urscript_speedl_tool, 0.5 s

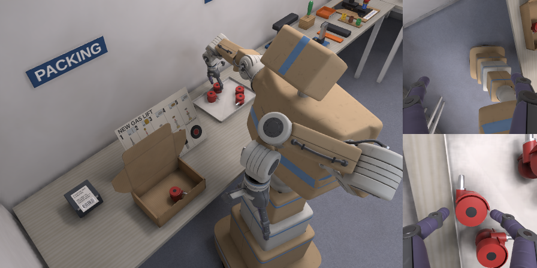R 45 1225 1491, 14 98 10, 60 0 -80, 65, tips 0 -41 146, 0 40 146. L 107 782 413, 0 100 0, -41 0 91, 126, tips 0 75 146, 0 -74 147. Base. Camera 1276, -3 74 67, 100 4 0

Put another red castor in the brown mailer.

speedl(in_tool([0.000, 0.001, 0.000, 0.00, 0.00, 0.00]), a=5) # right
rq_move(162) # right
set_thumb([0.000, 0.016, 0.000]) # right
set_index([0.000, -0.012, 0.000]) # right
speedl(in_tool([0.000, 0.000, 0.000, 0.00, 0.00, 0.00]), a=5) # left
rq_move(0) # left
set_thumb([0.000, 0.000, 0.000]) # left
set_index([0.000, 0.000, 0.000]) # left
set_base([0.000, 0.000, 0.000])
